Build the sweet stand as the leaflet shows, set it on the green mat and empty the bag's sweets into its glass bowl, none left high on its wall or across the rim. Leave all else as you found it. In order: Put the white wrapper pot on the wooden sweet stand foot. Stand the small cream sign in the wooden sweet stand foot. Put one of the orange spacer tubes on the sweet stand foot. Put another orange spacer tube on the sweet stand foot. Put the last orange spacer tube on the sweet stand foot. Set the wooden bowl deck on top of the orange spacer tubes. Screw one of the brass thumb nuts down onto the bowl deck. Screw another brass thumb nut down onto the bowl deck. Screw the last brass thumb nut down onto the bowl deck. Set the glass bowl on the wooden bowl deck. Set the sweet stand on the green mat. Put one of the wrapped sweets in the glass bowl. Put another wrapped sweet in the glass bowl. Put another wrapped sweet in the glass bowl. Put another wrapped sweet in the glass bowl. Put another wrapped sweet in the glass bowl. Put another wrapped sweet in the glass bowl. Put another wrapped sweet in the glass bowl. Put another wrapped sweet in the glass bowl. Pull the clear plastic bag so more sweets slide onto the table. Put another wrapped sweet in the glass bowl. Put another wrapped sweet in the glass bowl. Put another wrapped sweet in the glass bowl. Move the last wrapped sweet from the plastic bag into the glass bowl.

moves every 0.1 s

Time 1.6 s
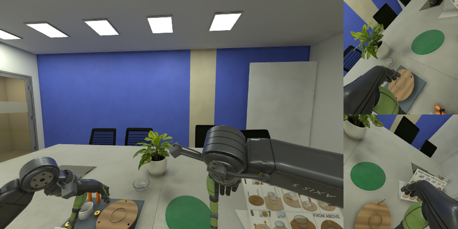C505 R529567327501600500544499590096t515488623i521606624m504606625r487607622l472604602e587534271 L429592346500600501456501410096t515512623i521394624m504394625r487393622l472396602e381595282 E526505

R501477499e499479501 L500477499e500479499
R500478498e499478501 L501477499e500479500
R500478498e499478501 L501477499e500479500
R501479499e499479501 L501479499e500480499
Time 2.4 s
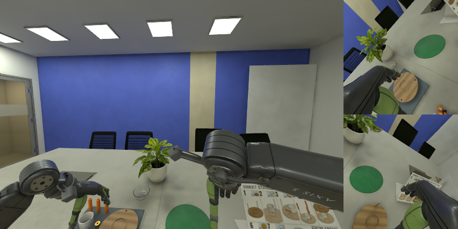C505 R529569327501600500544499590096t515488623i521606624m504606625r487607622l472604602e587534271 L429594346500600500456500410096t515512623i521394624m504394625r487393622l472396602e380595281 E526505

L500498499
hold
hold
E500502
E497518
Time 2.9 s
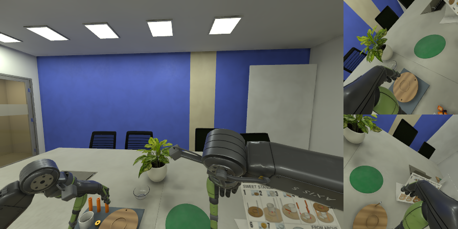C505 R529569327501600500544499590096t515488623i521606624m504606625r487607622l472604602e587534271 L429594346500600500456501410096t515512623i521394624m504394625r487393622l472396602e381595281 E526505

E493547
E489582
E485610
E483625
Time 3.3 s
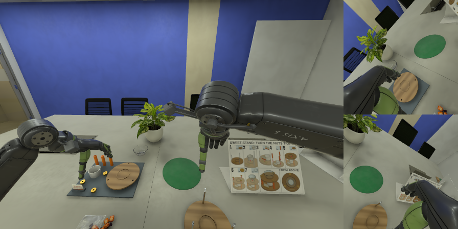C525 R525562328501600500540499592096t515488623i521606624m504606625r487607622l472604602e585527275 L423587342500600501460501408096t515512623i521394624m504394625r487393622l472396602e378588275 E524525

E483623
E485603
E490569
hold
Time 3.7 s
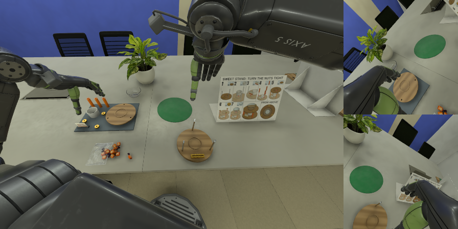C547 R519554332501600500535499594096t515488623i521606624m504606625r487607622l472604602e582520282 L417579341500600501465501406096t515512623i521394624m504394625r487393622l472396602e376581271 E520547

hold
hold
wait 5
Li501500500r500513502l500503502
Li502500500m501500500r501546492l502524507
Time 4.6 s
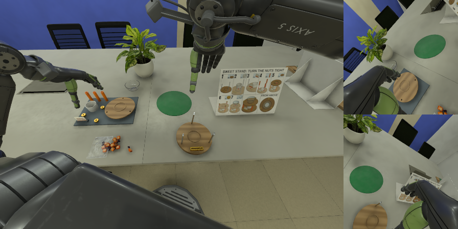C550 R519554333501600500534499594096t515488623i521606624m504606625r487607622l472604602e582519283 L416578340500600501466501406096t515512623i521394624m504394625r487393622l472396602e376580270 E520550

Lm502500500r502561468l506556494
Li502500500r502551450l507562465
Lr501521456l504540454
Lr501505475l502511463
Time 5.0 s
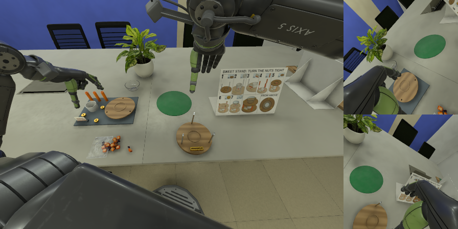C550 R519554333501600500534499594096t515488623i521606624m504606625r487607622l472604602e582519283 L416578340500600501466501406096t515512623i524395624m506394625r490460577l479463576e376580270 E520550

Ll501499487
Lt500498501i500503501m500502500r501501495l501498494
R510501495500501500500e507494494 L495505504500498500500t500495501i500505501m500505500l500499498
R524504490500503500500e519491485 L486513511500495500500
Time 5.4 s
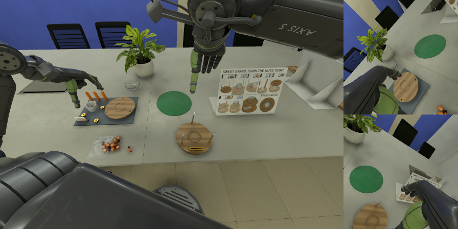C550 R520554332501600500534499594096t515488623i521606624m504606625r487607622l472604602e583518282 L416580341500600500467501406096t515510624i524397625m506396625r490460566l479461560e376580270 E520550

R540507484500506500500 L476522519500492500500t500496501m500501500
R553511479500508500500 L468530526500489501500t500499500m500502500
R560512476500509501500 L463535530500486501500
R562513476500510500500 L461537531501484501500
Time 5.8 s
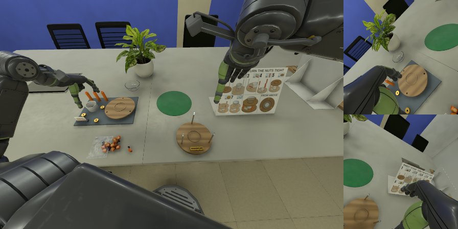C550 R537558326501600501543499590096t515488623i521606624m504606625r487607622l472604602e601520272 L405590351500600500479500402093t515507624i524400625m506399625r490460566l478461560e376583268 E520550

R563514476499512500500 L460538532501482501500
R562513476499512500500 L460538533501482501500e499494505
R562513476499512500500 L460538533501482500500
R563514475500512499500 L460538533501482501500
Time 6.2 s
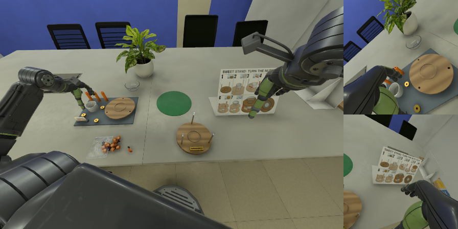C550 R567565315499600500559500581096t515488623i521606624m504606625r487607622l472604602e618528255 L385609367501600499508499400092t515507624i524400625m506400625r490460566l478461560e376581270 E520550

R561514476500511499500 L463537533501483501500
R559512477499510500500 L465536532501484501500e499476526
R550510481499508500500 L469530527501487500500e499468527
R536508486500506500500 L477520520501491500500e502476523
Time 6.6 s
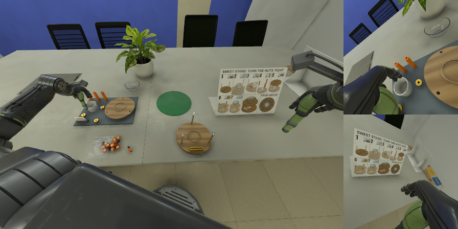C550 R591570306499600500570500571096t515488623i521606624m504606625r487607622l472604602e628537235 L370624380501600499530499405092t515507624i524400625m506400625r490460566l478461560e375571281 E520550

R527506489500505499500 L483513515502493501500e505492518
R524504490500504499500 L485512513502494501500
R525504490500503500500 L485513513501495500500
R526505489500503500500 L486514514501495500500
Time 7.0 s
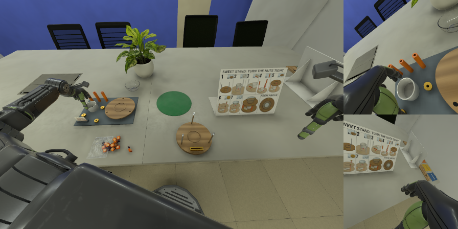C550 R602573302500600500575500567096t515488623i521606624m504606625r487607622l472604602e630541225 L362631386501600500539500408092t515507624i524400625m506400625r490460566l478461560e379573288 E520550

R523505490500503500500 L489512512500496501500
R513503494 L494506506
R504500498
hold
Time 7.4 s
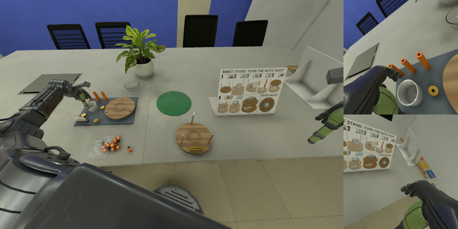C550 R608575299500600500576500565096t515488623i521606624m504606625r487607622l472604602e631543220 L358634390500600499542499409092t515507624i524400625m506400625r490460566l478461560e383579293 E520550

hold
hold
hold
R502499498 L501497499
R502498497 L501496499
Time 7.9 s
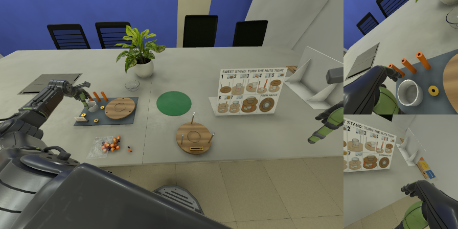C550 R608575299500600500576500565096t515488623i521606624m504606625r487607622l472604602e631543220 L358634390500600500542500409092t515507624i524400625m506400625r490460566l478461560e383579293 E520550

L501497498
hold
R500500499
Lt500499500i500501500m500501500
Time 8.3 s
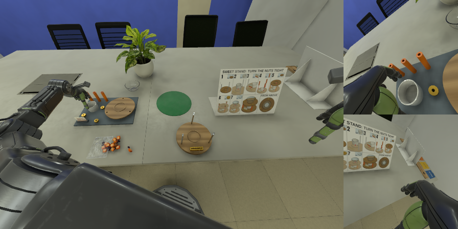C550 R608574299500600500576500565096t515488623i521606624m504606625r487607622l472604602e631543220 L359634389500600500542500409092t515507624i524400625m506400625r490460566l478461560e383578292 E520550

L499503503t500495501i500502500m500502500l500500499
L498511507t500490502i500504501m500504500r500499498l500500498
L498518509t500499500i500501500m500501500r500499500l501500500
L498520508r500500501
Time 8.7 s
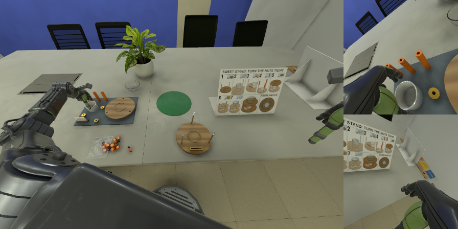C550 R608574299500600500576500565096t515488623i521606624m504606625r487607622l472604602e631543220 L357640393500600500542500409084t515501625i524403626m506402625r490460565l479461559e387582297 E520550

R501499499 L499520504
L500516501
L500510499
hold
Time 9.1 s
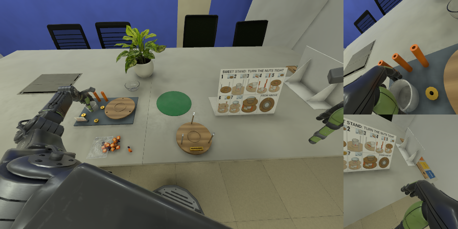C550 R608574299500600500576500565096t515488623i521606624m504606625r487607622l472604602e631543220 L357646393500600500542500409088t515504624i524402625m506402625r490460566l479461560e391586300 E520550

hold
hold
hold
Le503507500
Le506511500
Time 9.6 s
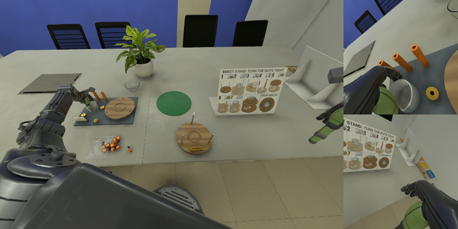C550 R608574299500600500576500565096t515488623i521606624m504606625r487607622l472604602e631543220 L357646393500600500542500409088t515504624i524402625m506402625r490460566l479461560e391587300 E520550

Le507511501
Le507509502
hold
hold
